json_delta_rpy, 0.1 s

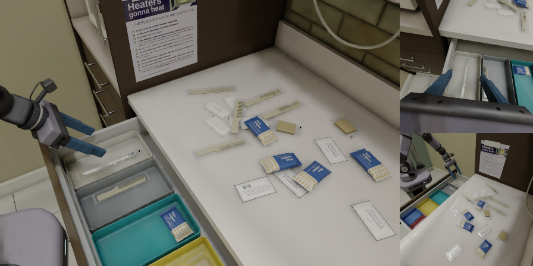R 218 413 881, 59 16 -80, 26 -97 0, 86. Camera 329 -234 1514, 20 67 -71, 96 -28 1

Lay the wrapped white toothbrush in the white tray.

{"arm": {"position": {"x": -1.8, "y": -1.1, "z": 13.8}, "rotation": {"roll": 0.3, "pitch": -0.9, "yaw": 0.0}, "grip": 0.98}}
